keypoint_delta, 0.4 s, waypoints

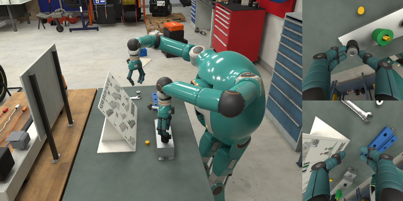R -114 652 1398, 0 100 -1, 76 0 65, 34, tips 0 -26 145, 12 25 147, -12 25 147. L 42 697 949, 1 100 -1, 41 0 91, 28, tips 0 23 145, 12 -23 147, -12 -23 147. Base. Camera 830, -2 49 87, 100 4 0

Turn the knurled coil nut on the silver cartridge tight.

R500500500503500503497500497t500500500i500500500m500499500 L498500499453500505545501501t500501500i500500500m500500500 B500500500
